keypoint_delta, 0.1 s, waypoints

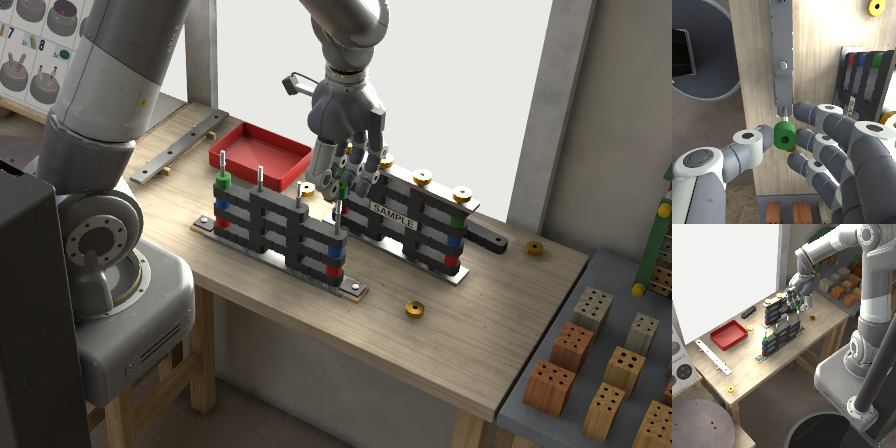R 59 926 1227, 1 100 1, 58 -1 82, 19, tips 0 -22 176, 30 18 177, 0 21 179, -30 16 177. Base. Camera 1975, 4 63 77, 100 -6 0

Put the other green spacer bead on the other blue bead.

R499509498510501516493501492t500504499i500499500m500493498r500499500 B500500500
